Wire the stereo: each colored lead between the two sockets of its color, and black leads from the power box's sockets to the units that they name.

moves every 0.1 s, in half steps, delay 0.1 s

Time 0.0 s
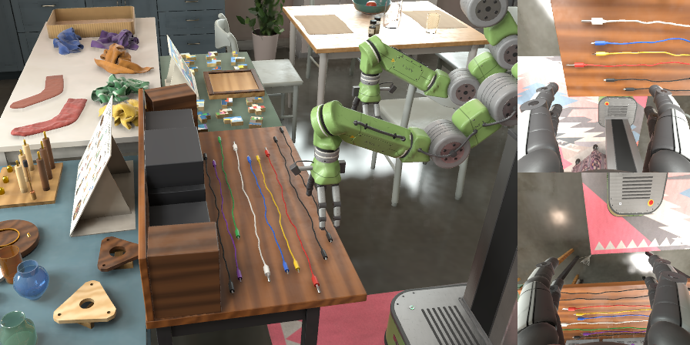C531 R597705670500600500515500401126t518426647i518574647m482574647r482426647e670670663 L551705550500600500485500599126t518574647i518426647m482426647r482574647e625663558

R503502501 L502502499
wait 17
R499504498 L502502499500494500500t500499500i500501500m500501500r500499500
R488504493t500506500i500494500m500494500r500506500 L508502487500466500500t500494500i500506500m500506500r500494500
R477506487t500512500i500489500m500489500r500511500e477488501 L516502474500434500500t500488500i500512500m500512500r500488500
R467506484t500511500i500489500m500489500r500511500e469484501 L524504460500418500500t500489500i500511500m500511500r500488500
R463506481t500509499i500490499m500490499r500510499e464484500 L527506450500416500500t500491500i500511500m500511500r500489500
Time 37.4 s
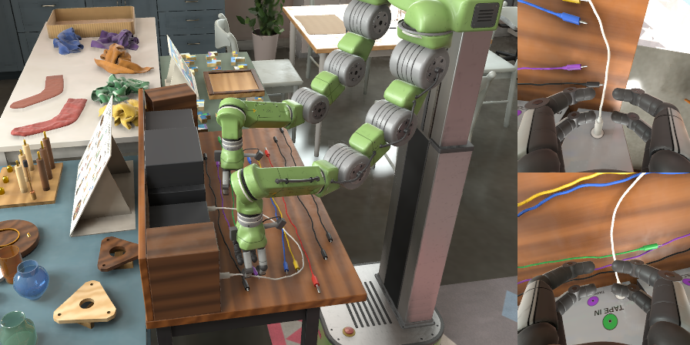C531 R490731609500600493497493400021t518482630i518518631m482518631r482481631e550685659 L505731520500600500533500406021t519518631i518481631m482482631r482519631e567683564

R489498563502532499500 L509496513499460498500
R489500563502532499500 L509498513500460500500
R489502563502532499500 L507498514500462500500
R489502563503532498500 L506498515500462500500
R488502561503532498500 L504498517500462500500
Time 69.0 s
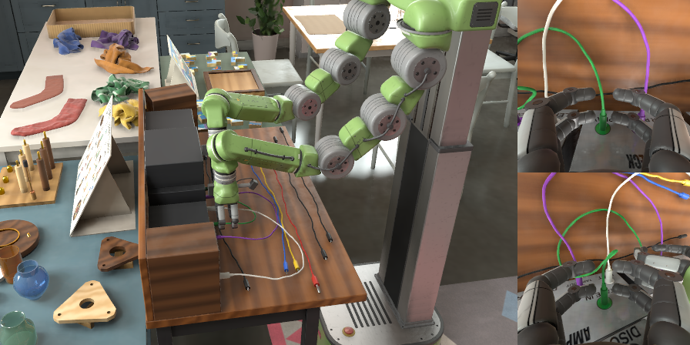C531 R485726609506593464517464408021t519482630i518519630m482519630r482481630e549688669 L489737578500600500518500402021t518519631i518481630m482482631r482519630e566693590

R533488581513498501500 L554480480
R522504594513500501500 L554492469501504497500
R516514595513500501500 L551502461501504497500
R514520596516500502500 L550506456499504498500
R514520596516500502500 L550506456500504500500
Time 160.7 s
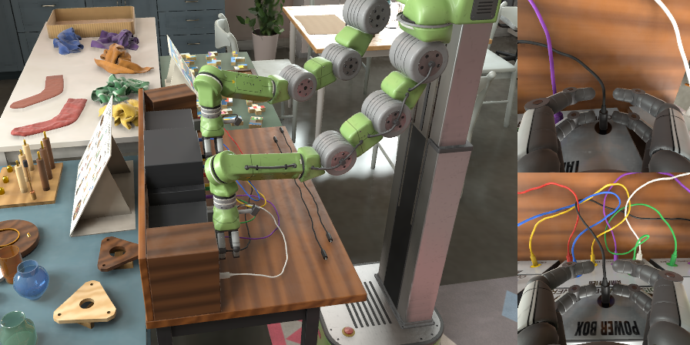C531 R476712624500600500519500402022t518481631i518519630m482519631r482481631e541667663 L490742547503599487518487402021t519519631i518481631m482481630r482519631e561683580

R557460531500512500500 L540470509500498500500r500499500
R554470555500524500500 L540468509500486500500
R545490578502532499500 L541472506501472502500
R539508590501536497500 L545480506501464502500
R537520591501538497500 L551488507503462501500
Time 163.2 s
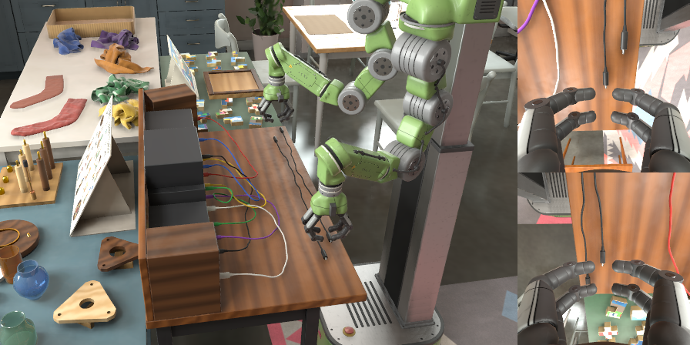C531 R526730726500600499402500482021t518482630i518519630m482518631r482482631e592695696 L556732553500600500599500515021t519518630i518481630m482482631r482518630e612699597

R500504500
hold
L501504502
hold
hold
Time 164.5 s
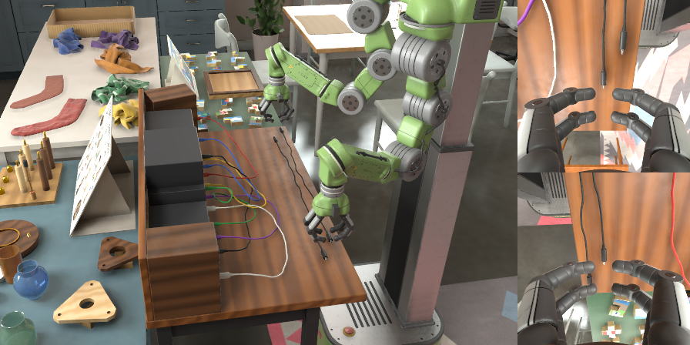C531 R526730726500600500401500483021t518482630i518519630m482518631r482482631e592695696 L557733553500600500599500516021t519518630i518481630m482482631r482518630e613699598

R505542482e516510492 L493536526e513508508
R504556478 L491546533500498500500
R506564477 L492550534501498502500
R505568479 L491552530501498502500
R504566485 L494554523
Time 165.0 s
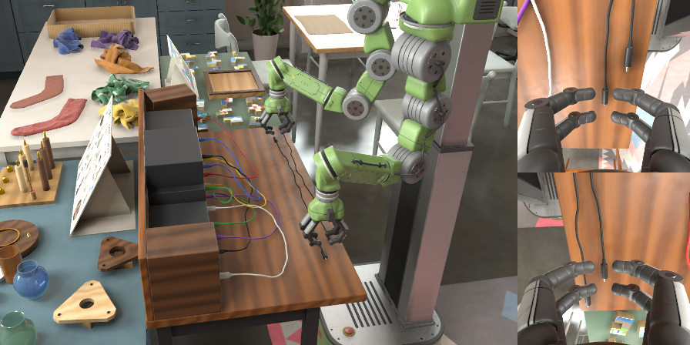C531 R526743721501600500401501483021t518482630i518519630m482518631r482482631e595699695 L555742560500600500598500518021t519518630i518481630m482482631r482518630e616702600

R503554491 L497552514
R502538496 L500544507
R502522499 L498528501
L494512499
L494506499
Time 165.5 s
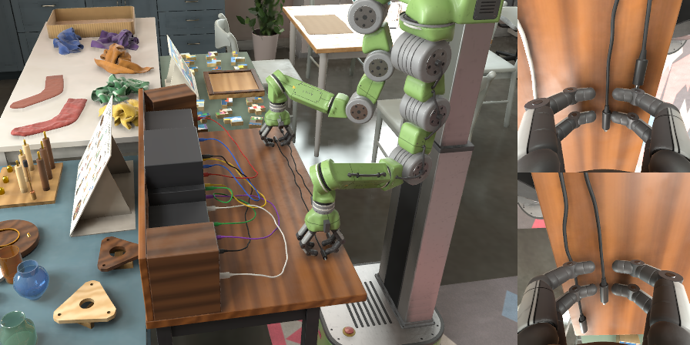C531 R527753720500600500401500483021t518482630i518519630m482518630r482482630e598702694 L553753563500600500598500518021t519518630i518481630m482482631r482518630e619704601

Rr500499500 L496506501
L498506501
L500506500m500499500
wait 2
Lm500499501
Rt501500501 Li500500501
Lm500498501
Rr500499501
Rt500502500i500498500m500498500r500502500 Lt500498501i500502501m500502501r500498501
R502506499500498500500t499504500i500496500m500495500r500505500 L503504501500502500500t500495500i500505500m500504500r500495500
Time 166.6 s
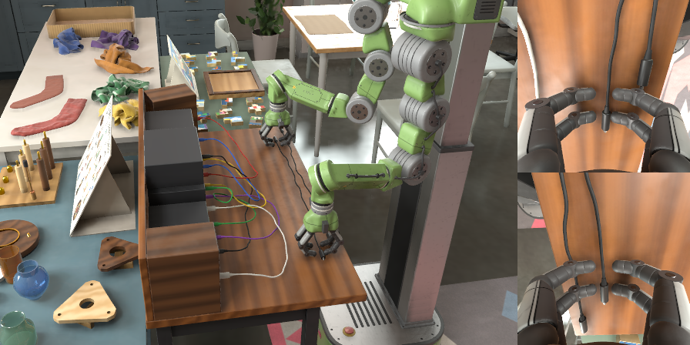C531 R527753720500600500401500483020t519482630i518519630m482518630r482482630e598702694 L552753563500600500598500518020t519518630i518482630m482482630r482518630e618704601

R502506499500496500500i500496500 L503504501500504500500m500505500
R502506499500496500500t500503500i500496500m500495500r500505500 Lt500496500i500505500m500505500r500495500
R501506502t500503501i500496501m500496501r500504501 L500504500t500497500i500505500m500505500r500495500
Ri500496501m500496501r500502501 Lt500497500i500505500m500502500r500500501
Rt500503500i500496500m500501500r500499500 Lt500497500i500505500m500499500r500501500
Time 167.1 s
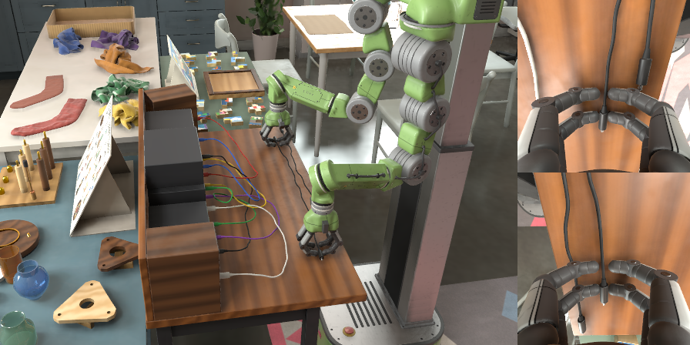C531 R527753720500600500402500481010t518487630i518514630m482513630r482487630e598702694 L553753563500600500599500517008t519512631i518488631m482487631r482513631e618704601

Rt500504500i500495500 Lt500497500i500505500m500499500
Ri500495500 Lt500496500i500505500
Rt500503500i500495500 Lt500496500i500505500
Rt500503500i500495500 Lt500496500i500505500
Rt500504500i500495500 Lt500498498i500505497m500504498r500496498
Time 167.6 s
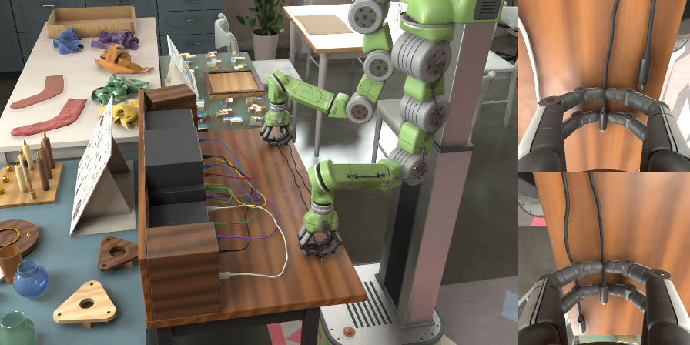C531 R527753720500600500402500481000t518492630i518508630m482514630r482486630e598702694 L552753563500600500599500517000t519508631i518493631m482486631r482514631e618704601

Ri500498500 Lt500492494i500514491m500514493r500486493
Rt500505497i500491495m500492496r500508496 Lt500486489i500522483m500521486r500479486
Rt500510492i500483488m500483490r500517490 Lt500484488i500524481m500522484r500478484
Rt500515489i500476482m500477485r500523485 Li500523482m500522485r500479486
Rt500514489m500479486
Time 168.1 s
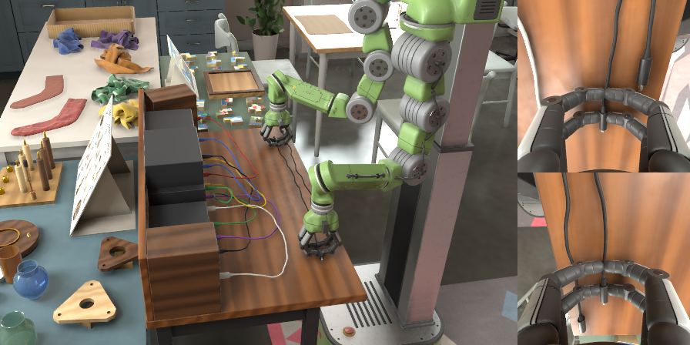C531 R527753720500600500402500481000t518493630i518507630m482511629r482488629e598702694 L552753563500600500599500517000t519507630i518495630m482489629r482511629e618704601

Lm500521486
hold
Rt500514490
hold
hold
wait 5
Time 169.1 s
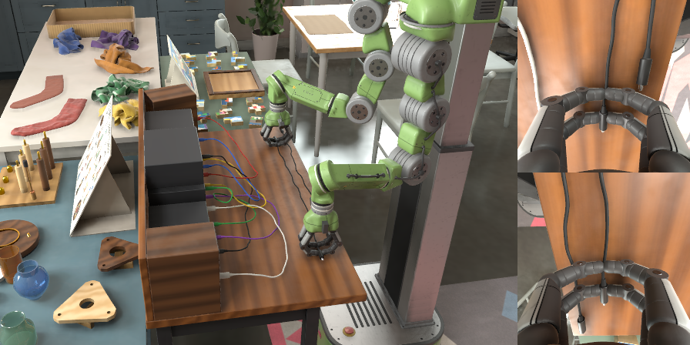C531 R527753720500600500402500481000t518494630i518507630m482511629r482489629e598702694 L552753563500600500599500517000t519507630i518495630m482489629r482511629e618704601

hold
hold
hold
Lm500522486r500478486
R503500501 L501500502
R502486499 L501486502
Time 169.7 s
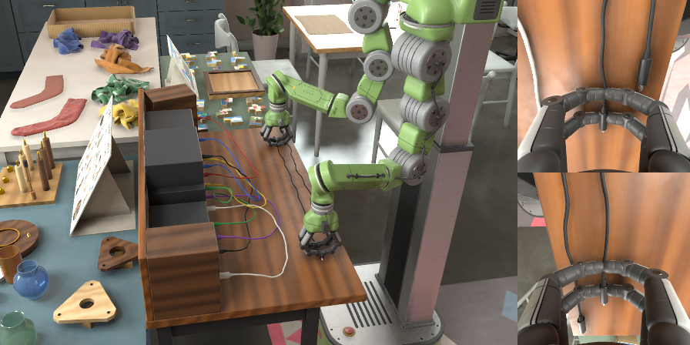C531 R527753720500600500402500481000t518494630i518507630m482511629r482489629e598702694 L552753563500600500599500517000t519506630i518496630m482489629r482511629e618704601

R500468500 L498466501
R497452499500498500500 L497448502500504500500
R493444497500492500500 L490438507500510500500
R487442495500478500500 L481438515500522500500
R479446490500468500500 L470446520500532500500
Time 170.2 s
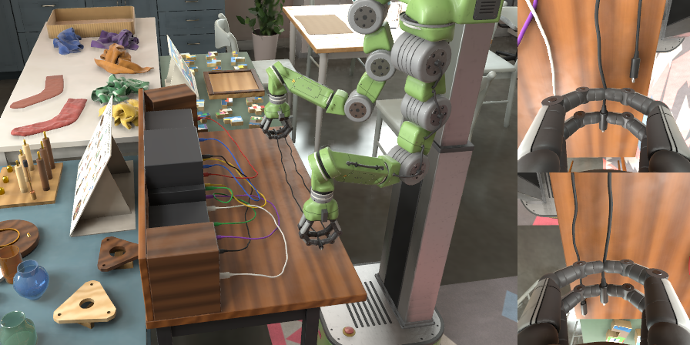C531 R525742719500600500403500476000t518494630i518506630m482511629r482489629e595699695 L551740564500600500599500511000t519506630i518496630m482489629r482511629e615702599

R464460486500464500500 L460458530500538500500
R451472480499462498500 L451468535500538500500
R445482479499462498500 L448476537502536499500
R444488478500462500500 L446478539502536499500
R444490478499464503500 L446478539500538500500
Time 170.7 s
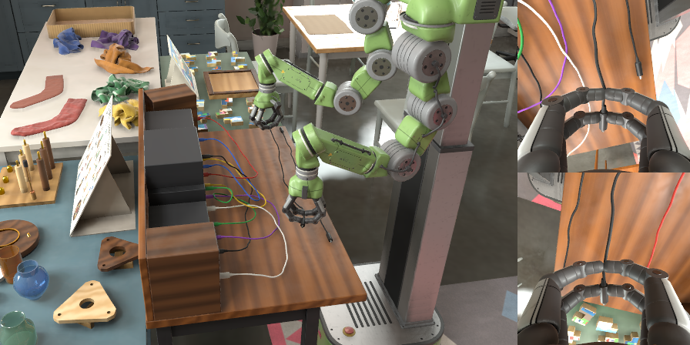C531 R515732715501600500415500448000t518494630i518506630m482511629r482489629e586695697 L540730572500600500598500481000t519506630i518496630m482489629r482511629e608697596

R444488478498464501500 L448478537501538502500
R445488479498462501500 L448476537501536502500
R444488478501462502500 L446476539501536502500
R444488478501464502500 L446476539501536502500
R444488478498464501500 L446476539501536502500
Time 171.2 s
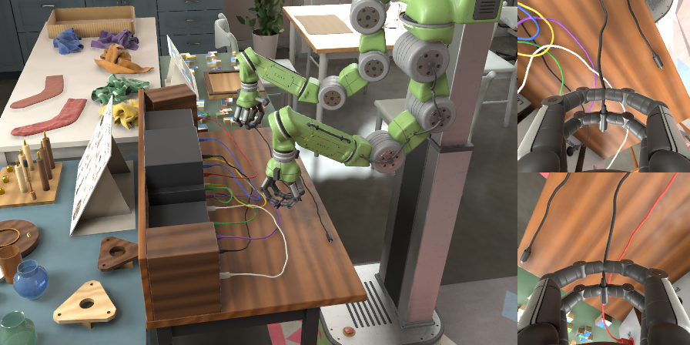C531 R500729710500600500438500422000t518494630i518506630m482511629r482489629e572691698 L525723582501600500586499449000t519506630i518496630m482489629r482511629e596690595

R444488478498462501500 L446476539501536502500
R444488478499462503500 L446476539501538502500
R446488476499462503500 L448476537501538502500
R447492478500464500500 L448476537501536502500
R448504480500464500500 L448476537501536502500
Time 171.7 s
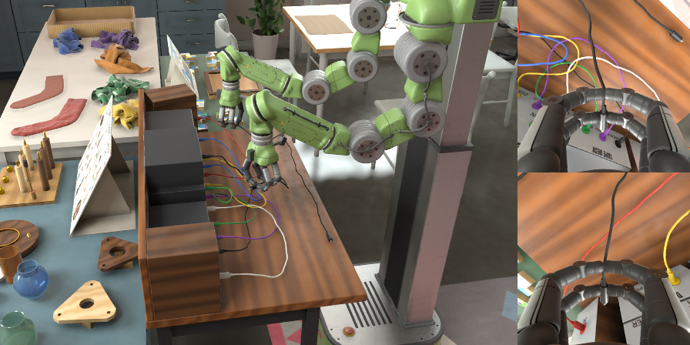C531 R484726704500600500469500405000t518494630i518506630m482511629r482489629e558685698 L510716593501600500563500422000t519506630i518496630m482489629r482511629e582682596

R453522481499462503500 L446476539501536502500
R469542487499464503500 L446476539501536502500
R483558492499464503500 L446480539501536502500
R489564495499464503500 L445488537499536503500
R489560495501468502500 L449502532499532503500
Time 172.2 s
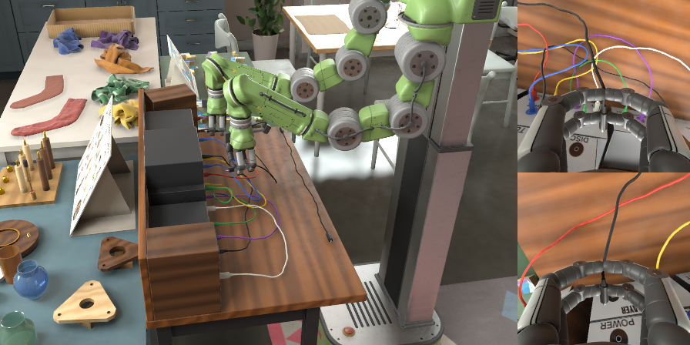C531 R472735700500600500506500400000t518494630i518506630m482511629r482489629e549685697 L494709605501600500530500405000t519506630i518496630m482489629r482511629e565673601

R485550496501480502500 L457516519501518502500
R483536497 L469524504
R491520497 L486518497
L498508497
Re494486499 Le507454500
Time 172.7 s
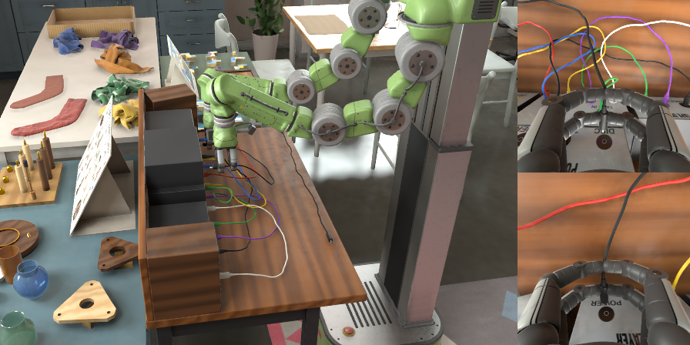C531 R469744699500600500518500402000t518494630i518506630m482511629r482489629e546685696 L485713608501600500519500402000t519506630i518496630m482489629r482511629e559673602

hold
hold
hold
R499502498
hold
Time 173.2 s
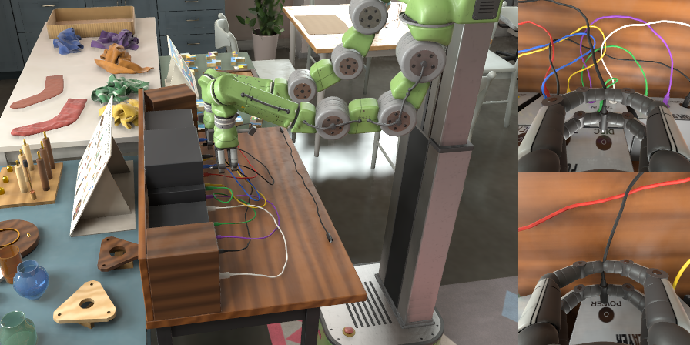C531 R469744699500600500518500402000t518494630i518506630m482511629r482489629e547684696 L485713608500600500519500402000t519506630i518496630m482489629r482511629e561668602

hold
hold
R504498499 L504498499
R503498498 L504498499
L503500498
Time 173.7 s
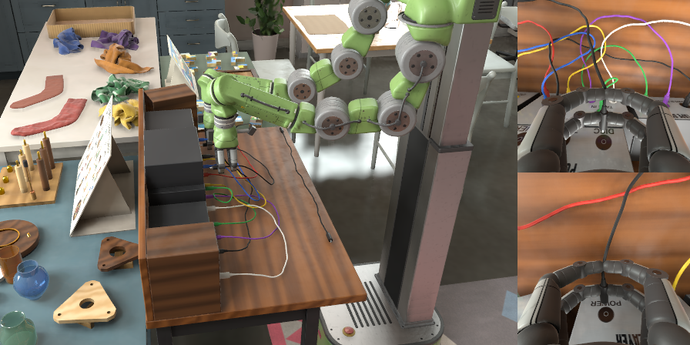C531 R469744699500600500518500402000t518494630i518506630m482511629r482489629e547685696 L485712608500600501519501402000t519506630i518496630m482489629r482511629e561668602

R502500499
hold
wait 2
R499500498 L502500499
R496502498 L496500498
R493502497 L493502497
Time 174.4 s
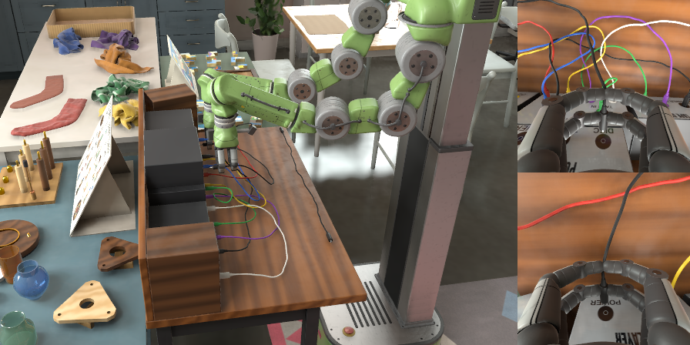C531 R468744699500600500518500402000t518494630i518506630m482511629r482489629e546684696 L485712608500600501519500402000t519506630i518496630m482489629r482511629e560668602

R493502497 L492502496
R493500497 L495502496
R495500496 L495500496
R495500496 L493500497
R495502496 L493502497
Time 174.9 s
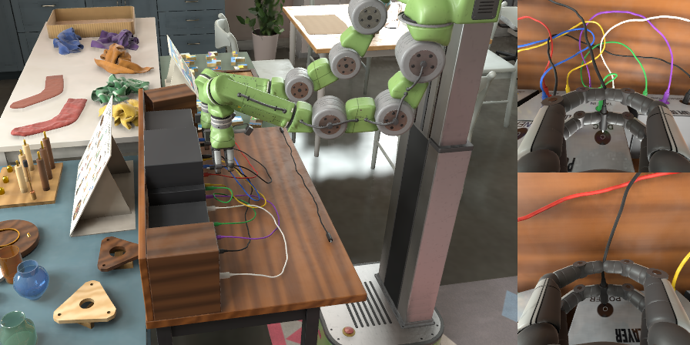C531 R466744698500600500518500402000t518494630i518506630m482511629r482489629e544683696 L483712607500600500519500402000t519506630i518496630m482489629r482511629e559667602

R493500497 L493502497
R491500497 L493500497
R491500497 L493500497
R493502497 L493502497
R493500497 L493500497
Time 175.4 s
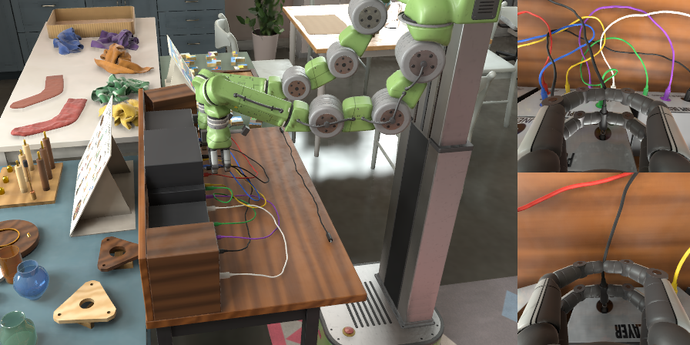C531 R464744698500600500518500402000t518494630i518506630m482511629r482489629e541681696 L480712607500600501519500402000t519506630i518496630m482489629r482511629e556666601

R493500497 L493500497
R491498497 L492500498
R488496496 L491498497
R488496496 L488498496
R485496496 L485498496i500522483
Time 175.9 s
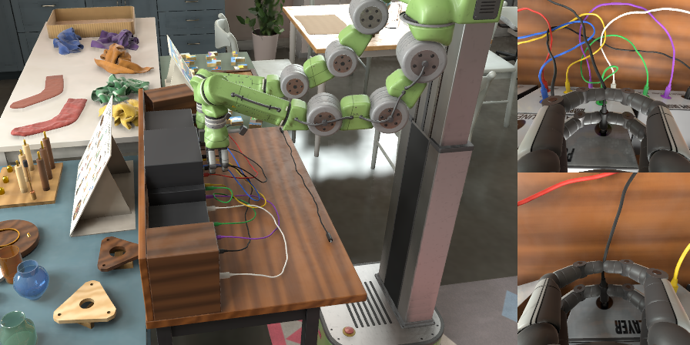C531 R463744697500600500518500402000t518494630i518506630m482511629r482489629e540680696 L479712607500600501520501402000t519506630i518496630m482490629r482511629e554665601

R483496497 L485496496498502501500
R481494496 L482496495
R478494496m500479486 L482496495
R478492496 L481494493
Ri500477483 L481494493
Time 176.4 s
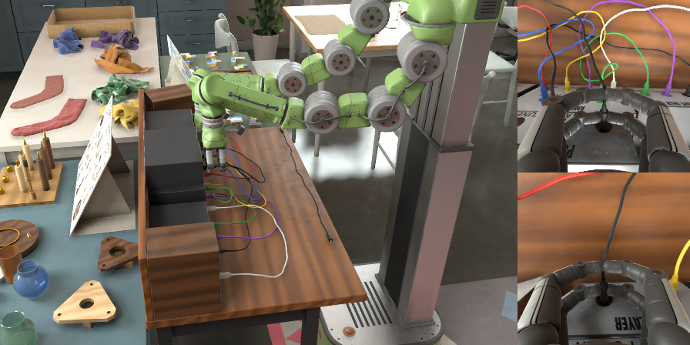C531 R461744697501600500518500402000t518494630i518506630m482511629r482489629e537679696 L478712606501600500519500402000t519506630i518496630m482490630r482512630e552664601

hold
R479492495
Lr500477484
Rr500522486
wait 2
R486496497t500512491i500480486m500482488r500519488 L488498496t500488491i500518486m500519487r500480487
R494500499t500502496i500493494m500492495r500509495 L499504498t500498496i500505494m500508494r500491494
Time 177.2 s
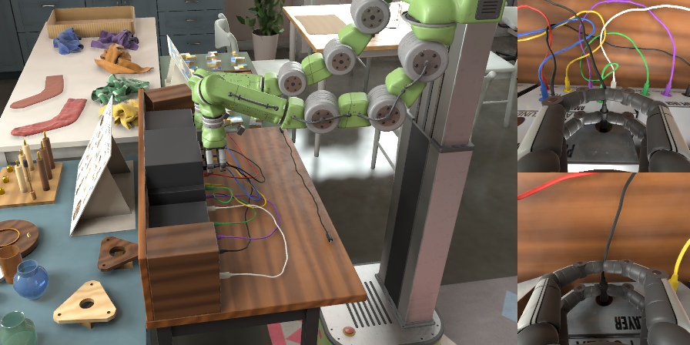C531 R461744697500600500518500402000t518494630i518506630m482511629r482489629e537679696 L478712606500600500519500402000t519506630i518496630m482490630r482512630e552664601

R500502500t500492500i500507500m500504500r500497500 L503506498t500508500i500491500m500496500r500503500
Rt500489501i500512501m500507501r500493501 Lt499511501i500486501m500492501r500507501
Rt500489501i500514501m500508501r500493501 Lt499511501i500486501m500492501r500507501
Rt500494501i500508501m500506501 Lt500506501i500492501m500494501
R518492502t500499500i500503500m500502500r500498500 L517494503t500501500m500498500r500502500
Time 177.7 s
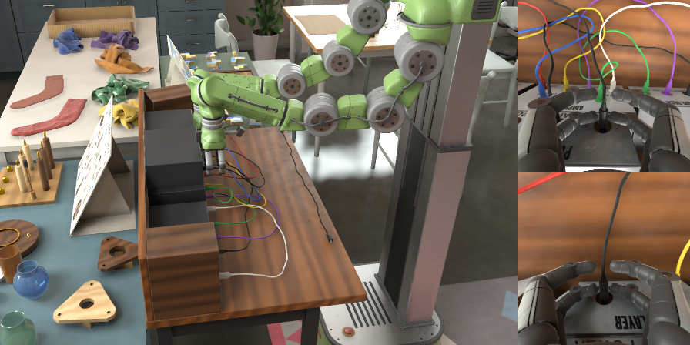C531 R460744697500600500518500402020t519482630i518518630m482518630r482482630e538679696 L477713606500600500519500402020t518518630i518482630m482482631r482518631e553665601

R535482505 L533484506
R546470508i500499500m500499500 L542476508t500499500m500501500r500499500
R549456508 L541470506
R542448508 L538468506
R531448506 L538472506
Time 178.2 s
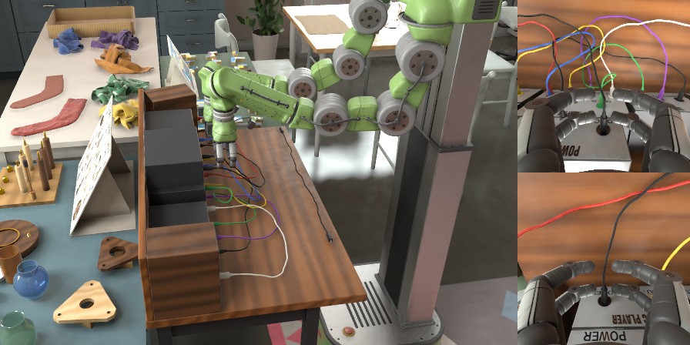C531 R470736699499600500518500402020t519482630i518518630m482518630r482481630e547683696 L486706608499600500519500402021t518518630i518481630m482482631r482518631e560666602

R517462503 L528482505
R507482500
L503500501
hold
hold
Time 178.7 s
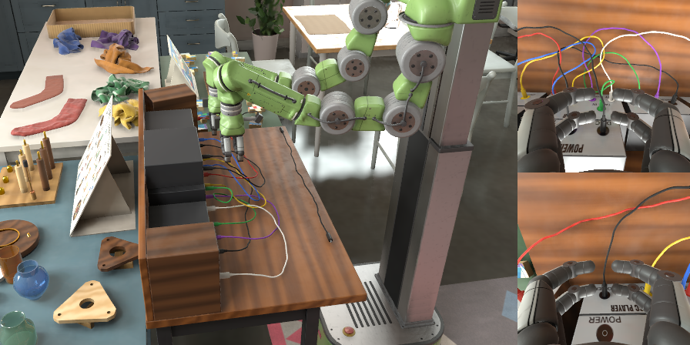C531 R473729699499600500518500402020t519482630i518518630m482518630r482481630e550682696 L490703609500600500519500402021t518518630i518481630m482482631r482518631e564664602

hold
B498500500
L503502498 B489500500
B475500500
B465500500
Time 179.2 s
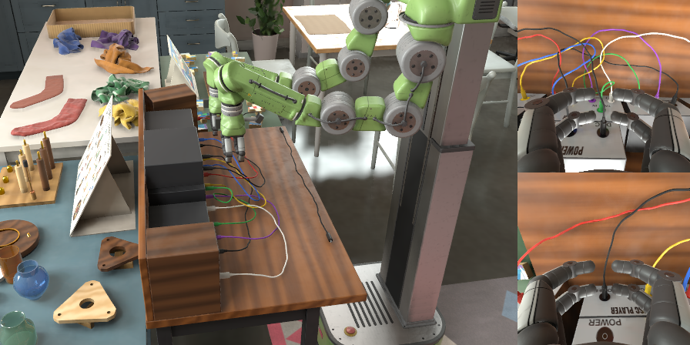C531 R475730700500600500518500402020t519482630i518518630m482518630r482481630e551682697 L492704609501600500519500402021t518518630i518481630m482482631r482518631e566664602

B465500500
B475500500
hold
hold
hold
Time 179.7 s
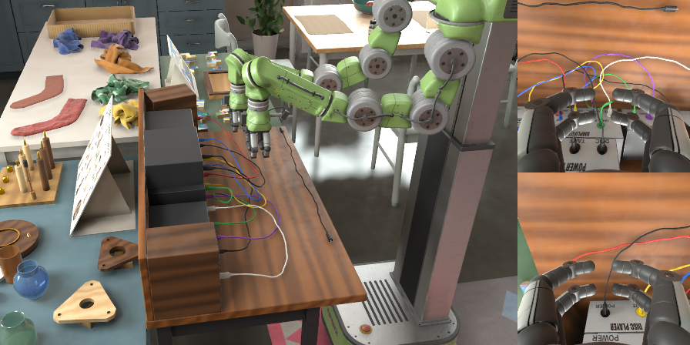C531 R491728702498600500518500402020t519482630i518518630m482518630r482481630e565682699 L508701612499600500519500402021t518518630i518481630m482482631r482518631e579664605

hold
hold
hold
hold
hold
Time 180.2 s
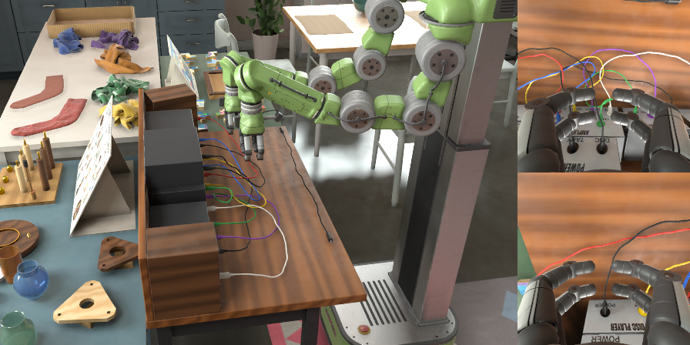C531 R489729702499600500518500402020t519482630i518518630m482518630r482481630e565682699 L505702611500600500519500402021t518518630i518481630m482482631r482518631e579664605

hold
hold
R509504510500516500500 L512510492500484500500
R526500524500532500500 L530514484500468500500
R537498533500538500500 L546518476500462500500
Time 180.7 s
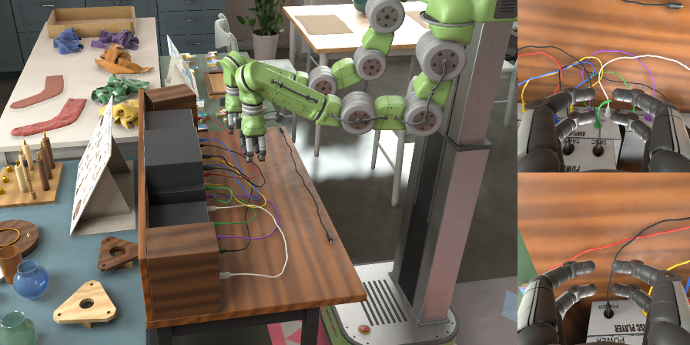C531 R490730704500600500507500400020t519482630i518518630m482518630r482481630e566683700 L507705610500600500530500405021t518518630i518481630m482482631r482518631e581666604

R540500538500540500500 L554524469500462500500
R538502539500540500500 L555528468500462500500
R536504539500538500500 L550530466500464500500
R536506539502538499500 L550530466500462500500
R537504540502538499500 L551530468499462498500
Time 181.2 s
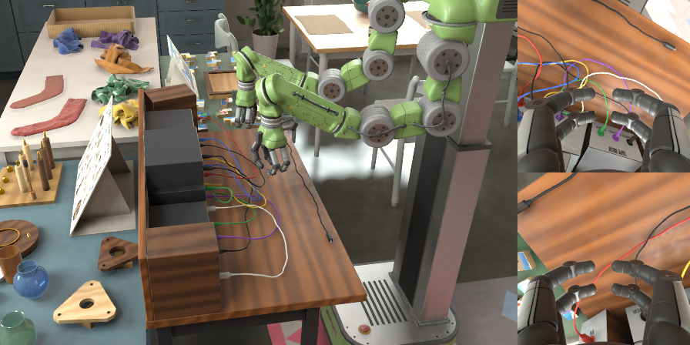C531 R499730714499600500474500403020t519482630i518518630m482518630r482481630e573686703 L519710602499600500558501418021t518518630i518481630m482482631r482518631e591673601

R538502542500538500500 L553530467499462498500
R540502541500538500500 L554530469500464500500
R540504541500538500500 L554530469500464500500
R537504540502538499500 L553530467501462497500
R536504539502538499500 L551530465501462497500
